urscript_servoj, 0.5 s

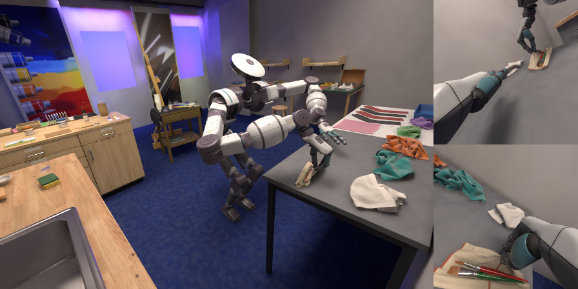R joints 109 51 -67 115 56 -85 59, 759 -174 874, -6 3 -100, 100 1 -6, 0, tips 20 49 154, 29 65 155, 6 62 154. L joints 141 71 -125 131 17 -25 74, 670 179 817, 35 -24 -91, -75 51 -42, 35, tips 73 -128 92, 38 -177 119, 6 -189 126. Torso joints 280. Base. Camera 1107 -1068 1407, -72 57 -41, 65 76 -8
servoj([1.9015, 0.8871, -1.1635, 2.0010, 0.9782, -1.4780, 1.0308]) # right
rq_move(255) # right
set_thumb([0.020, 0.049, 0.154]) # right
set_index([0.029, 0.065, 0.155]) # right
set_middle([0.006, 0.062, 0.154]) # right
servoj([2.4660, 1.2404, -2.1767, 2.2892, 0.2943, -0.4403, 1.2878]) # left
rq_move(180) # left
set_thumb([0.073, -0.128, 0.092]) # left
set_index([0.038, -0.177, 0.119]) # left
set_middle([0.006, -0.189, 0.126]) # left
set_torso([0.280])
set_base([0.000, 0.000, 0.0000])

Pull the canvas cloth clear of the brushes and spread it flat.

servoj([1.9307, 0.8489, -1.1666, 1.9362, 0.9886, -1.4791, 1.0036]) # right
set_thumb([0.023, 0.068, 0.147]) # right
set_index([0.029, 0.050, 0.150]) # right
set_middle([0.006, 0.057, 0.152]) # right
servoj([2.4641, 1.2407, -2.1761, 2.2890, 0.2923, -0.4397, 1.2890]) # left
rq_move(181) # left
set_index([0.038, -0.177, 0.120]) # left
